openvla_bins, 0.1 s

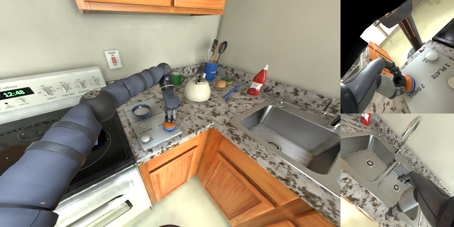R 573 147 219, 0 78 63, 75 -41 51, 96, tips 15 -12 123, 21 106 124, 4 106 125, -13 107 122, -28 104 102. L -6 22 565, 0 78 63, -37 -58 72, 36, tips 15 -18 125, 24 -68 126, 7 -69 126, -10 -43 56, -22 -42 51. Base. Head 4 39. Camera 445, 0 -78 -63

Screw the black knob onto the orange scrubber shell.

128 128 128 128 128 128 255 128 128 128 128 128 128 128 128 128 128 128 128 128 128 128 129 128 128 128 121 124 106 128 130 128 128 127 128 128 127 128 128 128 128 128 128 128 128 128 128 128 128
